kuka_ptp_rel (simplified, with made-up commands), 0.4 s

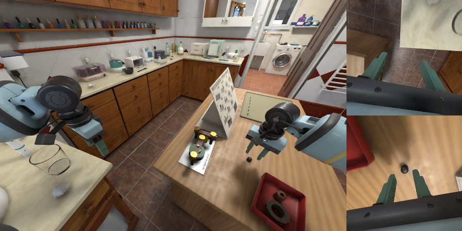R joints 103 46 -73 91 -101 95 80, 559 -286 55, 0 1 -100, 61 79 1, 34. L joints 113 67 -72 122 94 -102 34, 427 317 152, 1 0 -100, 36 93 0, 69. Torso joints 371. Base. Head 9 37. Camera 213 13 486, 79 12 -60, 15 -99 0

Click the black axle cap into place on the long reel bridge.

R: PTP_REL {A1 -1.59, A2 -0.12, A3 -0.46, A4 -0.53, A5 -1.12, A6 -1.77, A7 0.07}
L: PTP_REL {A1 0.01, A2 -0.05, A3 -0.01, A4 -0.03, A5 -0.01, A6 -0.02, A7 0.02}
